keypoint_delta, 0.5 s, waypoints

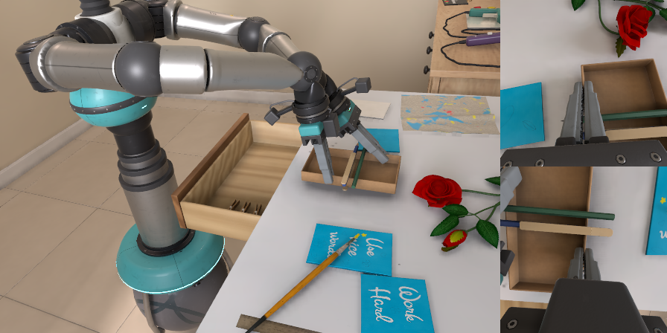R 107 477 651, 19 98 -7, -39 1 -92, 2. L 232 480 709, 64 72 -26, -38 0 -92, 2. Camera 642, -6 55 83, 99 12 0

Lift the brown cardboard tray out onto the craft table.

R525518485499500493503500501 L523518482502499505498499496
